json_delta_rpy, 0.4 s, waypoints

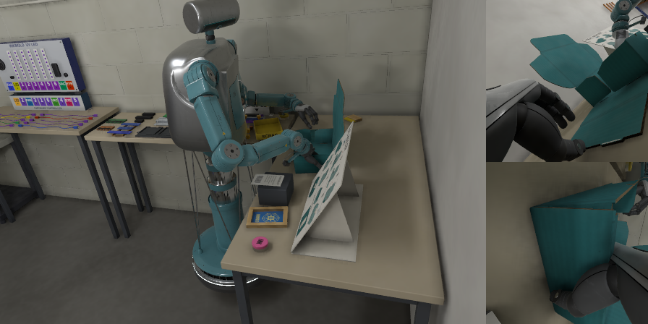R 488 -159 23, 70 -11 -71, -5 98 -21, 4, tips 21 38 123, 21 57 125, 5 55 124. L 441 262 34, 42 -54 -73, -45 57 -69, 30, tips 15 -24 124, 21 -69 125, 4 -69 125. Base. Camera 462 -1526 811, -19 86 -47, 98 16 -12

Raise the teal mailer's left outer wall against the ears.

{"right": {"position": {"x": 2.0, "y": -4.8, "z": -15.8}, "rotation": {"roll": -0.8, "pitch": -3.7, "yaw": 0.0}, "grip": 0.00, "thumb": {"thumb_x": -3.1, "thumb_y": 19.6, "thumb_z": -7.9}, "index": {"index_x": -1.1, "index_y": -12.2, "index_z": -4.9}, "middle": {"middle_x": -0.3, "middle_y": -3.7, "middle_z": -1.8}}, "left": {"position": {"x": 3.5, "y": -14.8, "z": -3.8}, "rotation": {"roll": 0.2, "pitch": 0.4, "yaw": -0.4}, "thumb": {"thumb_x": 0.1, "thumb_y": 0.2, "thumb_z": 0.0}, "index": {"index_x": -0.1, "index_y": 0.6, "index_z": 0.0}, "middle": {"middle_x": 0.0, "middle_y": -0.1, "middle_z": 0.0}}}
